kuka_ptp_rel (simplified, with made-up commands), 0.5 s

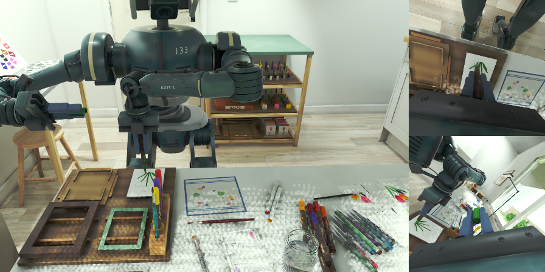R joints 27 72 -24 112 -18 61 -134, 383 -187 297, 0 100 1, 57 -1 82, 15. L joints 94 2 -95 113 93 -84 111, 269 -64 116, -1 0 -100, -1 100 0, 13. Torso joints 307. Base. Camera 1084 92 601, -88 4 -48, 4 100 0

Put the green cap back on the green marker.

R: GRIP(0.5)
L: PTP_REL {A1 -0.28, A2 -1.51, A3 0.14, A4 -4.25, A5 0.21, A6 -0.28, A7 -2.73}
L: GRIP(0.0)
